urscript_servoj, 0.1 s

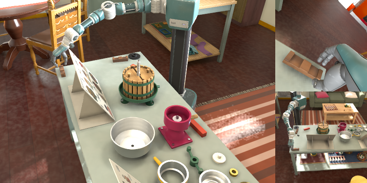R joints 86 61 -110 41 -97 41 -141, 614 -669 52, -2 0 -100, 68 -74 -1, 42, tips 15 18 124, 24 76 125, 6 75 125, -10 41 66, -21 39 60. Torso joints 588. Base. Camera 1844 407 980, -74 -30 -60, -39 92 1
servoj([1.5079, 1.0590, -1.9257, 0.7141, -1.7001, 0.7240, -2.4628])
rq_move(143)
set_thumb([0.015, 0.018, 0.124])
set_index([0.024, 0.076, 0.125])
set_middle([0.006, 0.075, 0.125])
set_ring([-0.010, 0.041, 0.066])
set_little([-0.021, 0.039, 0.060])
set_torso([0.588])
set_base([0.000, 0.000, 0.0000])

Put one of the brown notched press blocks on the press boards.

servoj([1.4570, 1.0275, -1.9151, 0.6600, -1.6714, 0.6921, -2.4784])
rq_move(152)
set_thumb([0.015, 0.021, 0.124])
set_index([0.024, 0.074, 0.125])
set_middle([0.006, 0.073, 0.125])
set_ring([-0.010, 0.041, 0.065])
set_base([0.000, 0.000, -0.0003])
